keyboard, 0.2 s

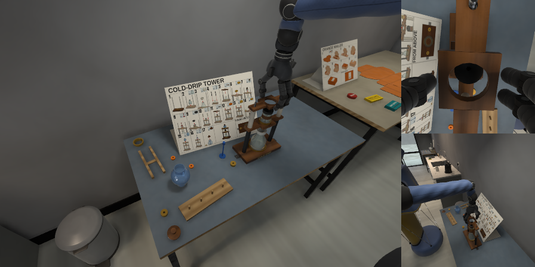R 307 449 693, 1 100 -1, 46 -1 -89, 80, tips 0 -52 176, 15 51 178, -15 51 178. Base. Head -10 43. Camera 773, 0 69 73, 100 0 0

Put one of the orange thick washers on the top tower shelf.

> r10
